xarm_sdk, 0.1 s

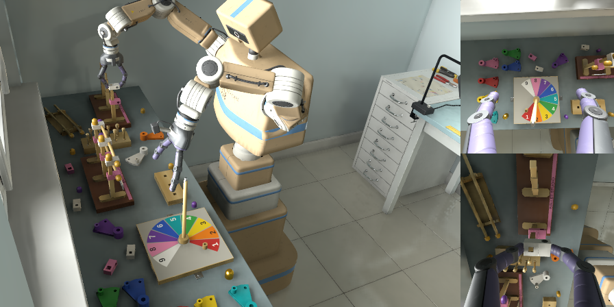R 471 -377 202, 0 -1 -100, -100 1 0, 38, tips 0 -28 146, 0 27 146. L 498 377 313, 37 0 -93, 0 -100 0, 126, tips 0 75 146, 0 -74 147. Base. Camera 789 1264 1051, -40 -71 -58, -90 43 9
right.set_servo_cartesian([471.1, -377.1, 202.4, -180.0, -0.4, -90.6])
right.set_gripper_position(254)
right.move_thumb(0.0, -27.5, 145.5)
right.move_index(0.0, 26.8, 146.2)
left.set_servo_cartesian([497.8, 377.2, 313.0, -180.0, -21.9, 0.0])
left.set_gripper_position(850)
left.move_thumb(0.0, 74.6, 146.0)
left.move_index(0.0, -74.0, 146.6)
base.move(0.0, 0.0, 0.0)

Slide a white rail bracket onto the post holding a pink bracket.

right.set_servo_cartesian([471.3, -376.4, 191.2, -179.9, -0.3, -90.5])
right.set_gripper_position(152)
right.move_thumb(0.0, -7.8, 138.9)
right.move_index(0.0, -2.8, 135.2)
left.set_servo_cartesian([497.7, 377.4, 313.1, -180.0, -21.9, 0.0])
base.move(0.0, -0.1, 0.0)
